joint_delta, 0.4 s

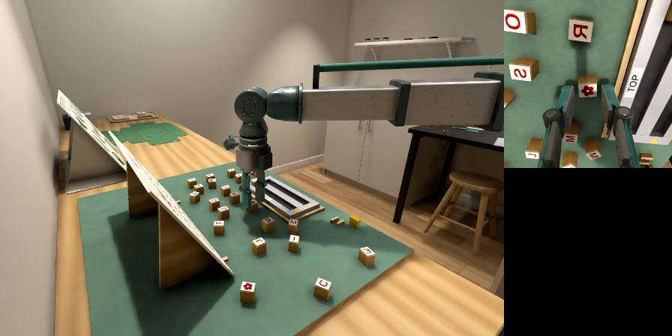R joints 45 88 131 156 0 -88 35, 577 -528 51, 0 0 -100, -99 -17 0, 32. Torso joints 641. Base. Camera 899 -44 370, -51 -77 -38, -83 55 -1

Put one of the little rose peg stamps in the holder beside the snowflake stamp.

R500492500500500508500500 B500500500
